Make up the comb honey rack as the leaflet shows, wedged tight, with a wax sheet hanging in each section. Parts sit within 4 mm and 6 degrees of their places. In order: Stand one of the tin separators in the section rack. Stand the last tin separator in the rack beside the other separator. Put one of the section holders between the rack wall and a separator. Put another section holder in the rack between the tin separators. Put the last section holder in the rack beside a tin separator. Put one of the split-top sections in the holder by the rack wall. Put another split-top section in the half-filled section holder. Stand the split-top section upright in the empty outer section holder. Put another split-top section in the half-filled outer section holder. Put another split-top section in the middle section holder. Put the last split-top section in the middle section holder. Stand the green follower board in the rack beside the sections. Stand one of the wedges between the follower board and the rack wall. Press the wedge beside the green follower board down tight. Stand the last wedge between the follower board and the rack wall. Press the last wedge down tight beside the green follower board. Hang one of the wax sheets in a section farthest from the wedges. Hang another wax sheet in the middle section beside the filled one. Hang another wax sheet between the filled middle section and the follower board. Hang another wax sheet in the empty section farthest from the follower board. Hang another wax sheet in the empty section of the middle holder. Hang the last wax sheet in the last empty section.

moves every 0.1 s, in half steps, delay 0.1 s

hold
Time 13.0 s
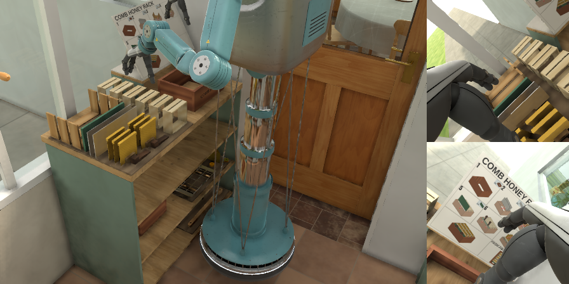C536 R464665695500600500420500560096t515488623i521606624m504606625e548627717 L438681594500600500580500440096t515512623i523395624m506394625e499638521

hold
Li501500500
Li502500500m501500500
Lm502500500
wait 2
Li501500500
hold
Li500502501
R514508498503502495500e499494506 Lt500495501i500509501m500506500
R537520492511504490500e498484512 Lt500489501i500514501m500512500
R563534488515508483500e497476517 Lt500488501i500512500m500512500
R581546487516512477500e494474515 Lt500487500i500510500m500512500
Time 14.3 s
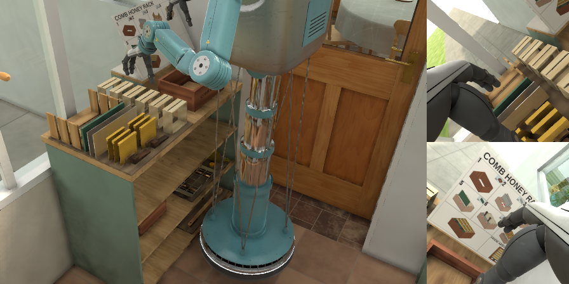C536 R468668694504600503421501561096t515488623i521606624m504606625e547626718 L438681594500600500580500440089t515507624i524404626m506400625e499639521

R589556487514516475500e489478510 Lt500488500i500511500m500512500
R591560487512520476500e487482504 Lt500488500i500511500m500512500
R591564489510522474500e486488500 Lt500488500i500511500m500512500
R589564487506522475500e485490496 Lt500489500i500512500m500512500
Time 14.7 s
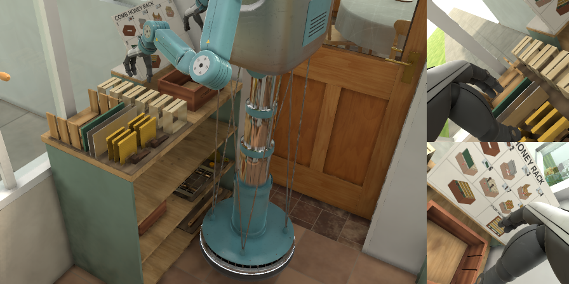C536 R487679692521597513429506570096t515488623i521606624m504606625e546621721 L438681594500600500580500440059t515491624i524418626m506416625e499639521

R587566490504524475500e485494494 Lt500490500i500512500m500512500
R587566490502524475500e484496490 Lt500491500i500513500m500512500
R588566492502526477500e486500490 Lt500490500i500506500m500512500
R588568492500526478500e490506487 Lt500490500i500506500m500505500
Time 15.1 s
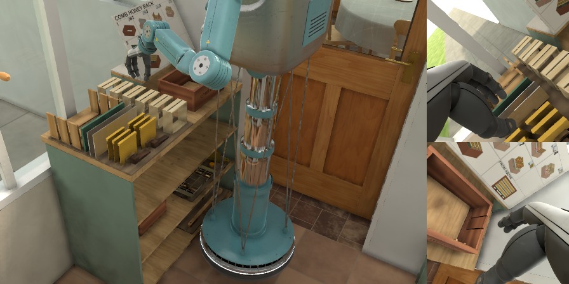C536 R507693690540591511443515581096t515488623i521606624m504606625e543620719 L438681594500600500580500440031t515478625i524433626m506431626e499639521

R588570494500526478500e506524487 Lt500497500i500502500
R586568492498528478500 Lt501493498i499507498m500505498
R586570492498528478500 Lt500498500i500501500m500503500
R586570494498528478500 Lt500495499i500503499m500502499
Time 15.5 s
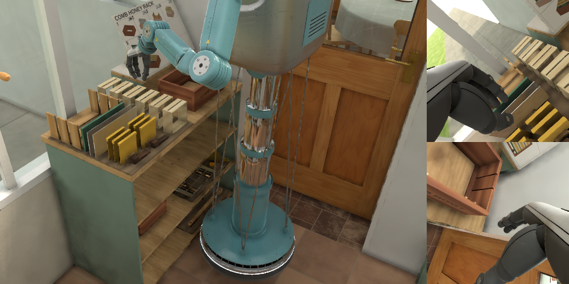C536 R526707688555583502464522591096t515488623i521606624m504606625e544625716 L438681594500600500580500440016t515470624i523439625m506437625e499639521

R588570494499528480500 Lt501488496i499505498m500504498
R586570494497528480500 Lt500499500i500500499m500501500
R586572494497528480500 Lt500495499i500502500m500503500
R586572496497530480500 Lt499506503i501495502m500497502
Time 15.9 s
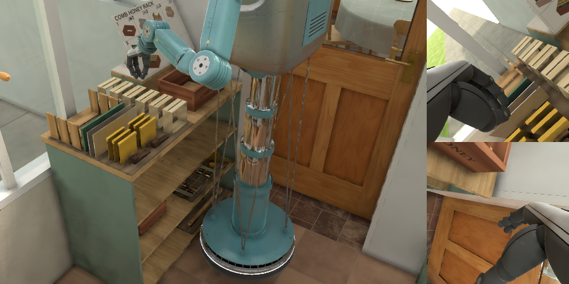C536 R546722686567574488487527596096t515488623i521606624m504606625e552634713 L438681594500600500580500440003t516461622i523444624m506442624e499639521

R586572496497530482500
R586572494497530482500e547544464
R586572494497530480500 Lt500502500i500499500
R588572496497530480500
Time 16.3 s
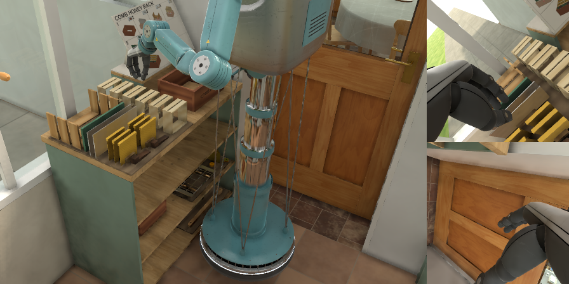C536 R564737684572563471513529595096t515488623i521606624m504606625e560643706 L438681594500600500580500440012t515467625i524439626m506439625e499638521

R576562496497526484500
R559550498500520490500
R535532500501512494500
R514514500
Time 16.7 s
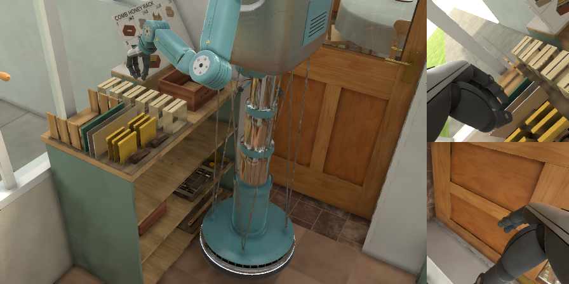C536 R581750683572553455535528589096t515488623i521606624m504606625e565651694 L438681594500600500580500440013t515467624i524439625m506439626e499639521

hold
hold
hold
hold
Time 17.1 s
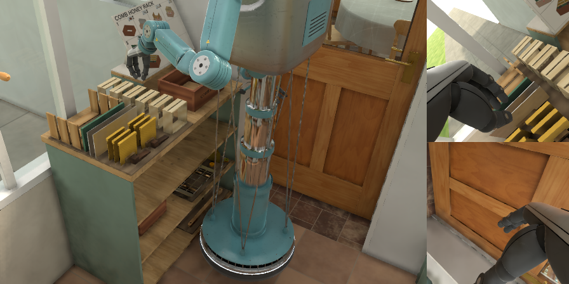C536 R583752683572552454537527589096t515488623i521606624m504606625e565652691 L438681594500600500580500440013t515467624i524439625m506439626e499639521

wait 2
L499502504
L494506513502498500500e488500504
L488512526506496501500e475500506
L482518537509496503500e463498510
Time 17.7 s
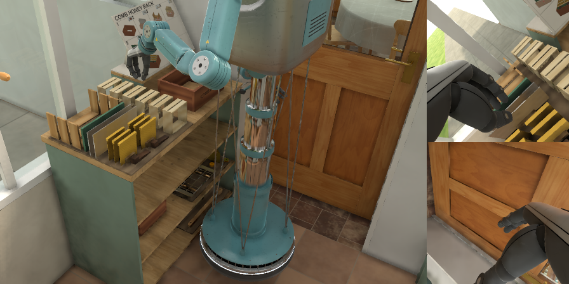C536 R583752683572552454537527589096t515488623i521606624m504606625e565652691 L437682596500600501581500441013t515467624i524439625m506439626e498639521

L477522546509496503500e454498514
L474526551509496503500e446494517
L470532550509496505500e440490518
L467534544509496507500e436484519
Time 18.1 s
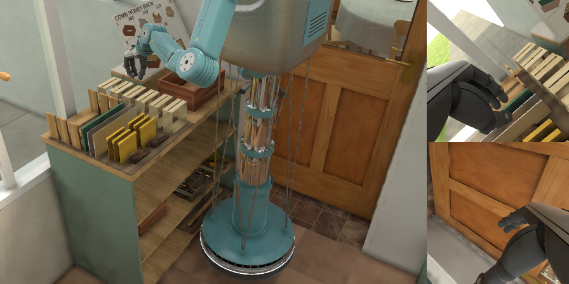C536 R583752683572552454537527589096t515488623i521606624m504606625e565652691 L433687605498600507582505444013t515467624i524439625m506439626e489638524

L463536534507496507500e434478517
L459538523505496507500e436472517
L455538509505496507500e439466514
L452536494504498510500e445462509
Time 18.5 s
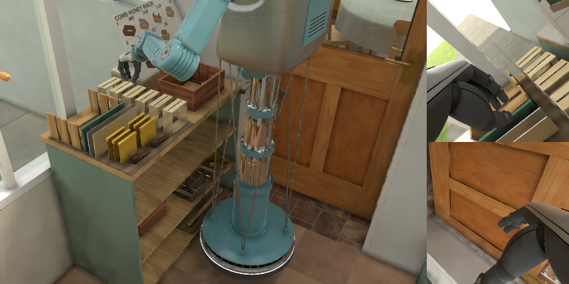C536 R583752683572552454537527589096t515488623i521606624m504606625e565652691 L424695613493599511584512447013t515467624i524439625m506439626e475634528

L450532478501498508500e450462506
L450526466499498506500e458462503
L453520461499498506500e466464502
L459516460497498505500e474468500
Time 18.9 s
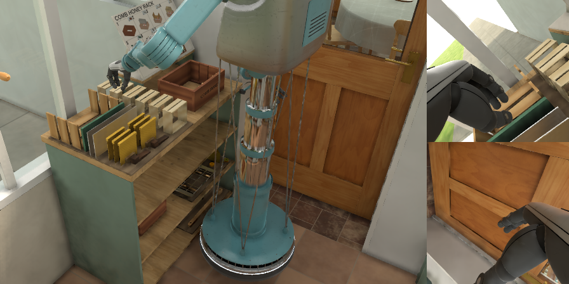C536 R583752683572552454537527589096t515488623i521606624m504606625e565652691 L414702609487599512584517448013t515467624i524439625m506439626e464626530

L466512463496498503500e482476499
L475508470498498502500e488482498
L485504480e492488499
hold
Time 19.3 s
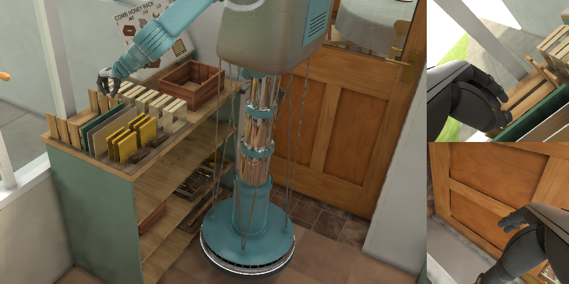C536 R583752683572552454537527589096t515488623i521606624m504606625e565652691 L406704602485598510584518449013t515467624i524439625m506439626e460621530

hold
hold
hold
R500506500e499506504 Le497502496
R500514500e499514504 L500498500e497504494
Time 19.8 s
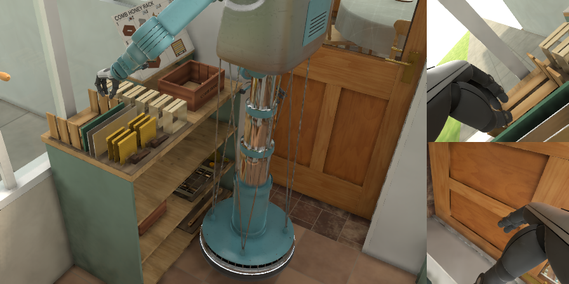C536 R583752683572552454537527589096t515488623i521606624m504606625e565652691 L405704601484598510584518449013t515467624i524439625m506439626e459620530

R500522500e499522504 Le494506491
R500528500e496528503 Le494508489
R500534500e496534503 Le494510489
R500536500e497536505 Le494512487
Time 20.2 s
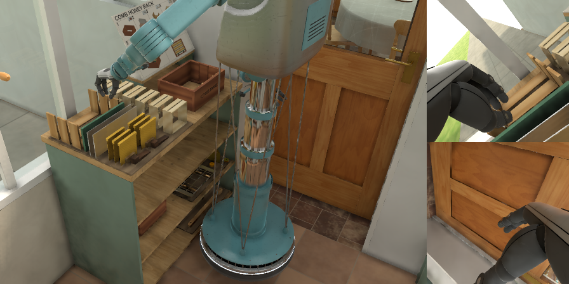C536 R583757683572552454537527589096t515488623i521606624m504606625e565656691 L405704601485598510584518449013t515467624i524439625m506439626e458621528

R500538500e497538505 Le494512487
R500540500e499540504 Le494512489
R498538500e499538504 Le494512489
R500536500e497536505 Le494512491
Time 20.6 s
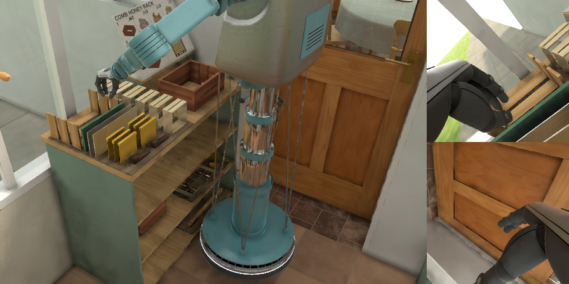C536 R583765683572552454537527589096t515488623i521606624m504606625e564664692 L405704601484598510584518449013t515467624i524439625m506439626e457624525

R500530502e497530505 L500500500e497512492
R500524500e498524502 L500502500e497510494
R500518500e498516502 Le497508496
R500510500e498510500
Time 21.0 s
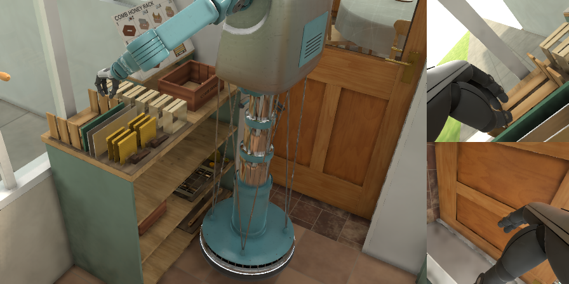C536 R583771683572552454537527589096t515488623i521606624m504606625e563671692 L405704601484598510584518449013t515467624i524439625m506439626e456626523

Re498502500
hold
hold
L500524502t500499500m500501500
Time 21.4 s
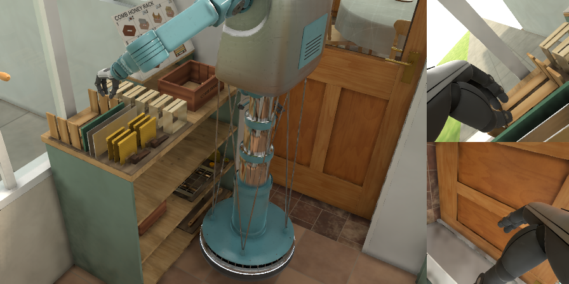C536 R583773683572552454537527589096t515488623i521606624m504606625e563672693 L405704601484598510584518449013t515467624i524439625m506439626e456627523

L498548502t500495499i500502500m500502499
L498566502t500498500m500501500
L500572502t500496499m500502499
L502576500t500501500m501500500
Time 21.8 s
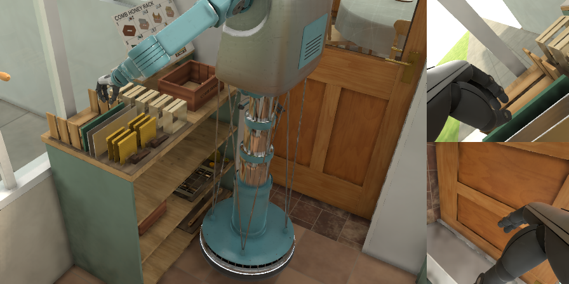C536 R583773683572552454537527589096t515488623i521606624m504606625e563672693 L405713601485598510584518449009t515465624i524440625m506440625e457632526

L500572500
L500558500
L500540500
L500520500
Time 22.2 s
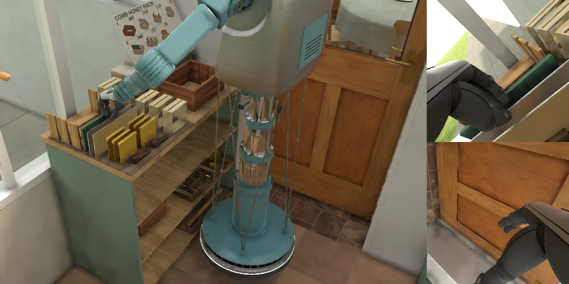C536 R583773683572552454537527589096t515488623i521606624m504606625e563672693 L405728601485598510584518449009t515465624i524441625m507441625e460643531

hold
hold
Lt500499500i500503500m500502500
Lt500497500i500505500m500505500
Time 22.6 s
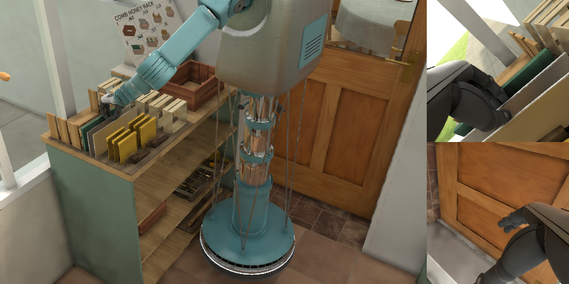C536 R583773683572552454537527589096t515488623i521606624m504606625e563672693 L405730601484598510584518449009t515465624i524441625m507441625e460644532

Li500505500
Lt500497500i500505500m499505500
Lt500497500i500505500m500505500
Lt500499500i500501499m500504500
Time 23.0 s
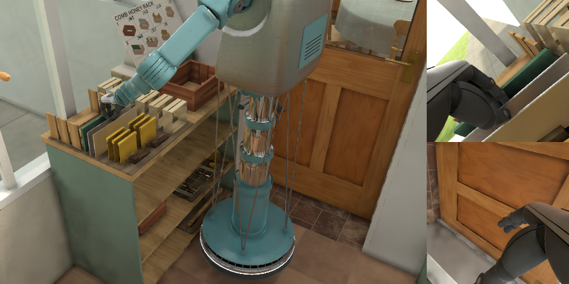C536 R583773683572552454537527589096t515488623i521606624m504606625e563672693 L405730601484598510584518449001t515463624i524446626m506446625e460644532

Lt500497499i499502499m500501499
Lt501491497i499504498m499502498
Lt501487496i498506498m499504497
Lt501489496
Lt501488496i498507497m500506497
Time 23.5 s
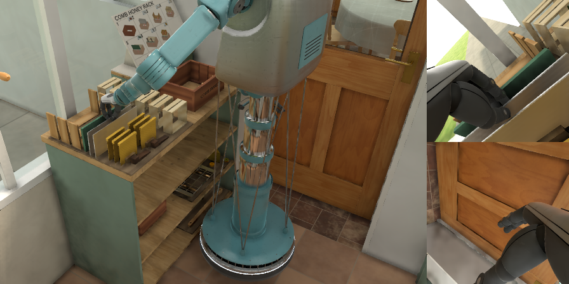C536 R583773683572552454537527589096t515488623i521606624m504606625e563672693 L405730601484598510584518449000t515461624i524447626m506447625e460644532

Lt501489496
hold
Li499507498
L500498500498500500500
L498490500495500495500
L496480503492500489500
L496466503491500485500
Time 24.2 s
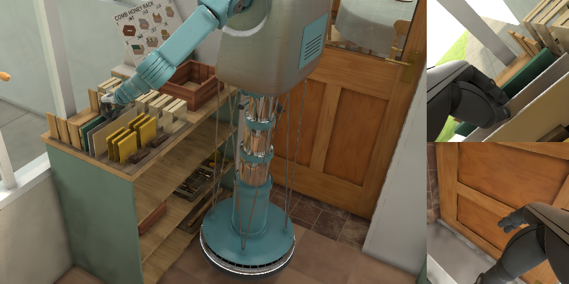C536 R583773683572552454537527589096t515488623i521606624m504606625e563672693 L405730601486599508584516449000t515461624i524448626m507447625e459643532

L498454502491500483500
L498426500494500489500e473440486
L502404502e482434475
L510396509
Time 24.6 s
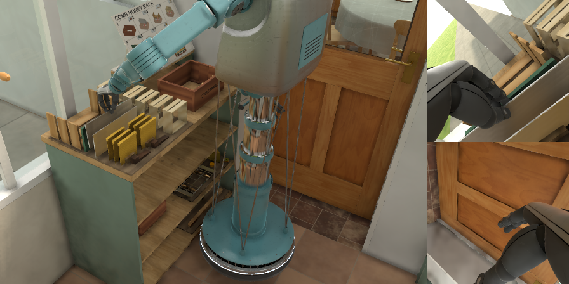C536 R583773683572552454537527589096t515488623i521606624m504606625e563672693 L405720601496600503585505448000t515461624i524449626m507448625e454634531

L520404523
L539436550498500500500
L557472574
L565490587
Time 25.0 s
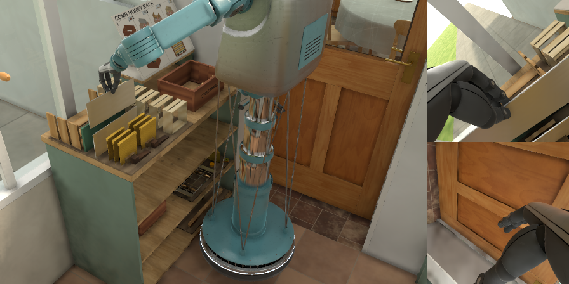C536 R583773683572552454537527589096t515488623i521606624m504606625e563672693 L409701606496600502586505448000t515461624i524449626m507448625e452626528

L567496586498500500500
L569500586
L569500586e492548574
L569500586498500500500e493546580
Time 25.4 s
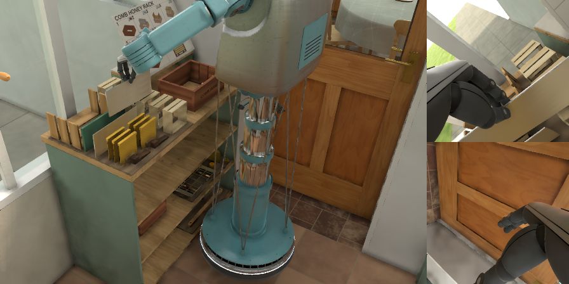C536 R583773683572552454537527589096t515488623i521606624m504606625e563672693 L424700625495600501586504448000t515461624i524449626m507448625e450636539

L569498586e500548587
L569500586498500502500e507546590
R500500500 L569498586e511540593
L569498586e516538597
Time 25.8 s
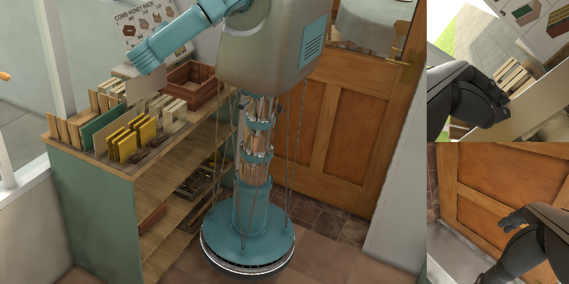C536 R583773683572552454537527589096t515488623i521606624m504606625e563672693 L438700643495600500586504448000t515461624i524449626m507448625e449646558

L569498586e522532598
L569500586498502500500e528526599
L569498584t502488496e535520600
L569498584498500502500e541516599
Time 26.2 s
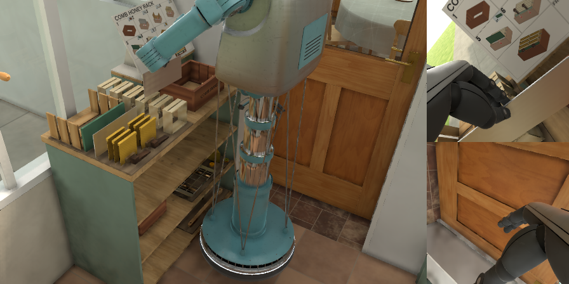C536 R583773683572552454537527589096t515488623i521606624m504606625e563672693 L453700662494600499585504448000t515461624i524449626m507448625e454653579

L567498584e547508598
L569500586e552502595
L569500584e558498592
L569500584498500500500e554482592
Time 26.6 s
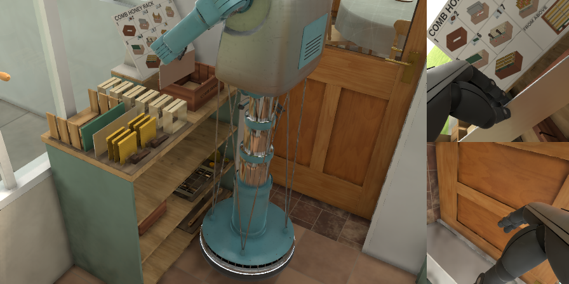C536 R583773683572552454537527589096t515488623i521606624m504606625e563672693 L467700680493600497585505448000t516461624i524449626m507448625e464656600

L566502580e546464592
L554506566500502502500e539462575
L536508547e534476549
L520506523
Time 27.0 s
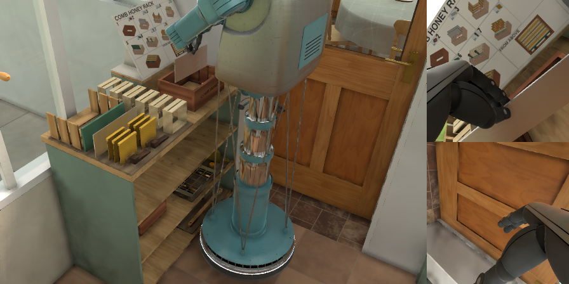C536 R583773683572552454537527589096t515488623i521606624m504606625e563672693 L481701697492600496585505448000t516461624i524449626m507448625e474650619

hold
hold
L498498500
L498500502500498500500
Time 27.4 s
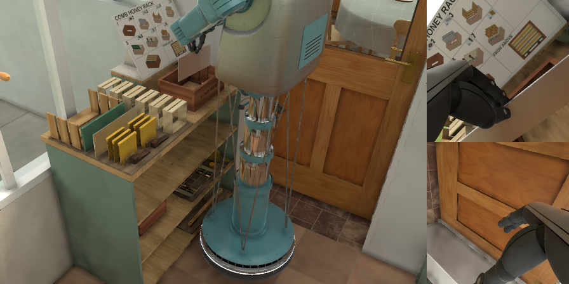C536 R583773683572552454537527589096t515488623i521606624m504606625e563672692 L483702699492600497585505448000t516461624i524449626m507448625e477649621

L496502503498496500500
L497506505498494500500
L497512505
L499514504
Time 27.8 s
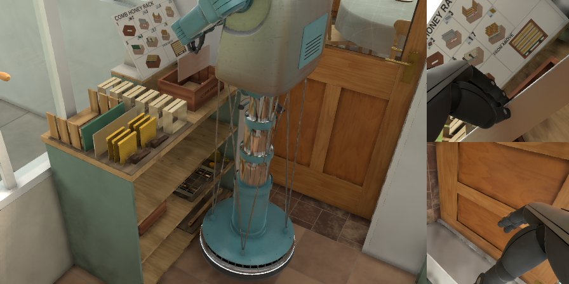C536 R583773683572552454537527589096t515488623i521606624m504606625e563672692 L483703700492600496586505450000t516461624i524449626m507448625e478648622

L503510506
L505506507
L503504506498498500500
L501502504498496500500
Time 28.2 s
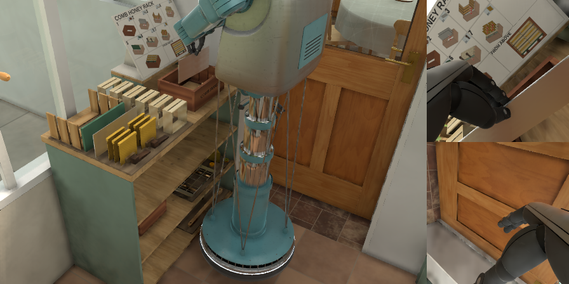C536 R583773683572552454537527589096t515488623i521606624m504606625e563672692 L483705701492600496587505450000t516461624i524449626m507448625e480649623

L499500504500496500500
L499500504
L500500502
L504500501500502500500
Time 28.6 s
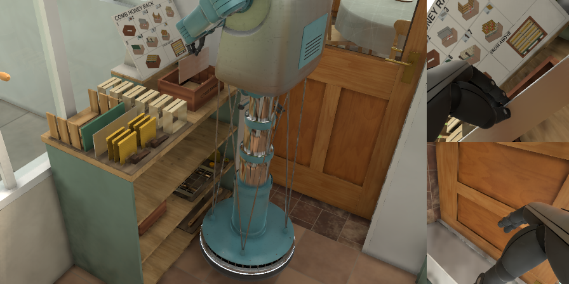C536 R583773683572552454537527589096t515488623i521606624m504606625e563672692 L483706702492600495588505452000t516461624i524449626m507448625e482648625

hold
hold
hold
L500504498502500500500
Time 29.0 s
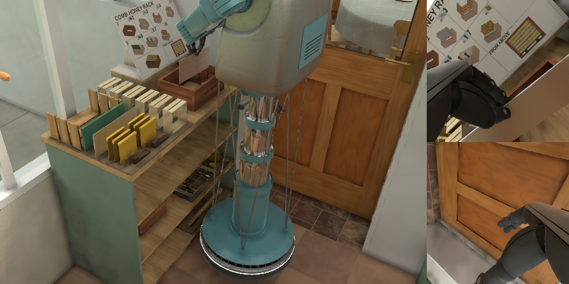C536 R583773683572552454537527589096t515488623i521606624m504606625e563672692 L483706703492600495587505452000t516461624i524449626m507448625e482648625

L501508494504498499500
L499508494504498497500
L498504498
L498502500502502500500
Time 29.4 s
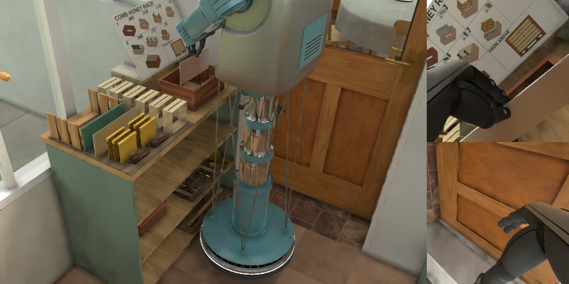C536 R583773683572552454537527589096t515488623i521606624m504606625e563672692 L483708702493600497588505452000t516461624i524449626m507448625e482650623

L498500500502504500500
L498498500502504498500
L496498501502502498500
L498500500502500500500
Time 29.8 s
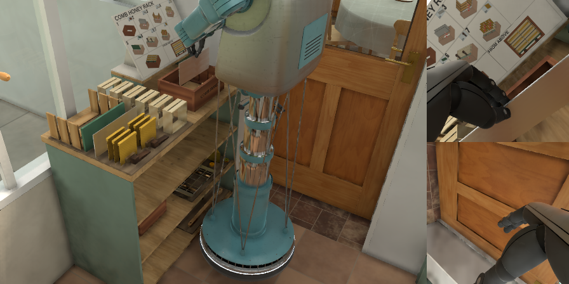C536 R583773683572552454537527589096t515488623i521606624m504606625e563672692 L483708702494600498587504451000t516461624i524449626m507448625e481650622

L502500498502498500500
L504504497
L500506498
hold
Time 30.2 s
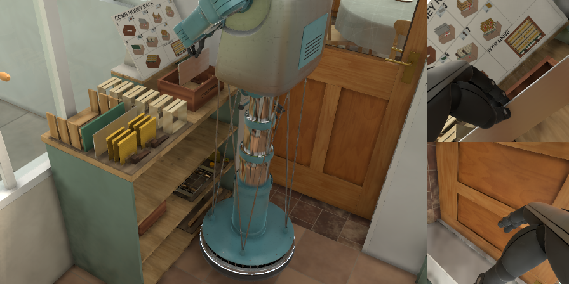C536 R583773683572552454537527589096t515488623i521606624m504606625e563672692 L483708702494600499587505451000t516461624i524449626m507448625e480651622

hold
Lt502487495m499505498
hold
hold
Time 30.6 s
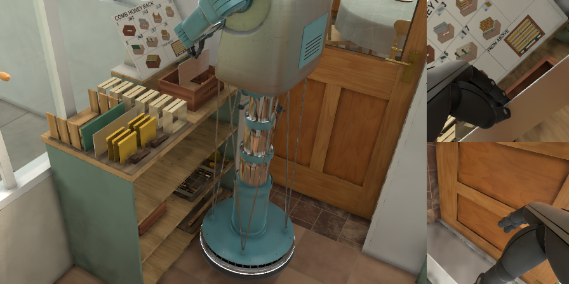C536 R583773683572552454537527589096t515488623i521606624m504606625e563672692 L483709702494600499587505451000t516461624i524448626m507447625e481651622

Le491490506
Le486480511
L500502500e486480511
L499518496504500499500e492494501
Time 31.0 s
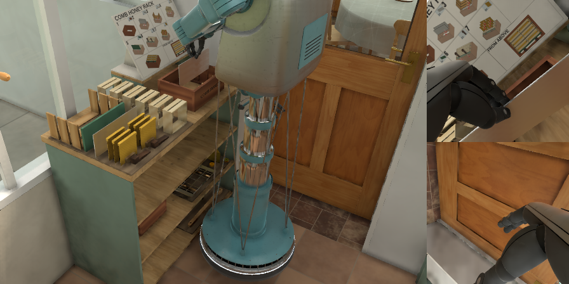C536 R583773683572552454537527589096t515488623i521606624m504606625e563672693 L483709702494600499587505451000t516461624i524448626m507447625e479649623

L499538494506500499500e502514489
L499554494506500499500e522530484
L503562495e535532488
L504562497502500502500e536522498
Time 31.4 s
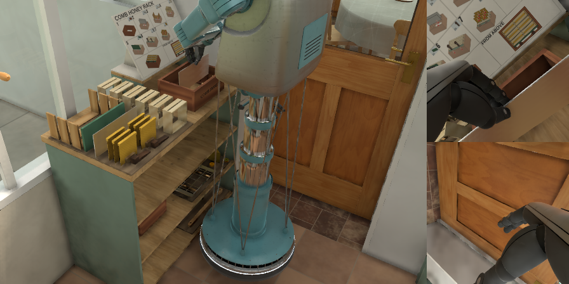C536 R583773683572552454537527589096t515488623i521606624m504606625e563672693 L483718701495600503587506452000t516461624i524448626m507447625e480651621

L504556497503500504500e530512507
L502542498e520504509
L502528500t502490497i499504498m499504498e516498510
L500514500t501497499i500501499m500501499e509498507
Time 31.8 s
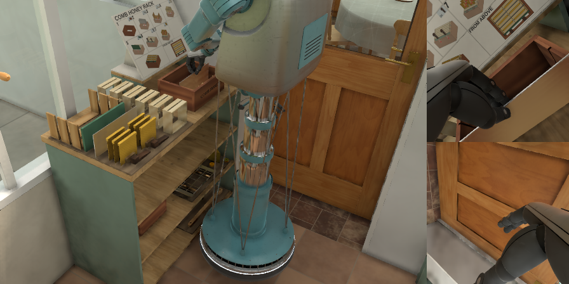C536 R583773683572552454537527589096t515488623i521606624m504606625e563672693 L483729700493600504587508452000t516461624i524448626m507447625e487654622

Lt500501500i500499500m500499500e502500502
Lt500501500i500499500m500499500
Lt500502500i500498500m500498500
Lt500502500i500498500m500498500
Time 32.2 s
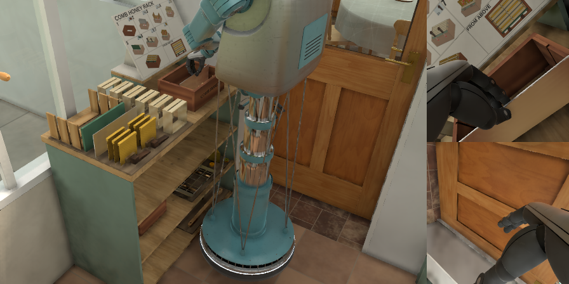C536 R583773683572552454537527589096t515488623i521606624m504606625e563672692 L483730700493600504587508452002t516463624i525447626m507446625e488654623

Lt500505500i500493500m500493500
Li499493500
Lt500502500
hold
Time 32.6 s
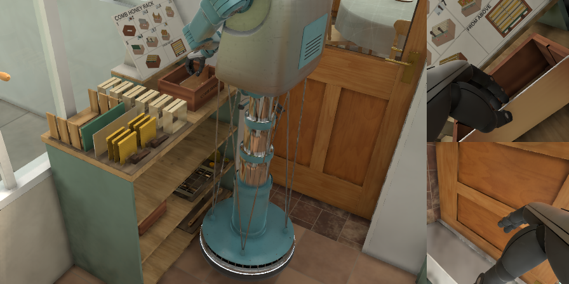C536 R583773683572552454537527589096t515488623i521606624m504606625e563672692 L483730700493600504587508452013t515468624i524440625m507439625e488654623

hold
hold
L500474498t500499500i500501500m500501500e484504490
L494452489e464506478
L469460459e434508454
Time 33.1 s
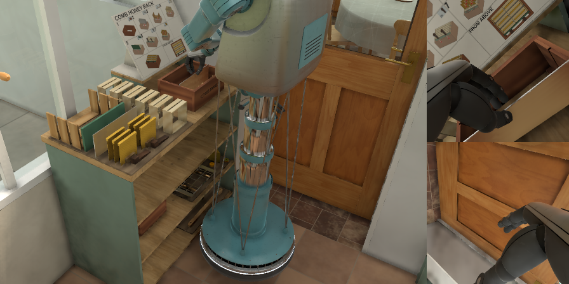C536 R583773683572552454537527589096t515488623i521606624m504606625e563672693 L483727700493600504587508452013t515467624i524439626m507439625e486654622

L445482426
L434496409498500498500
L434498408
L436500407498502498500e428494410
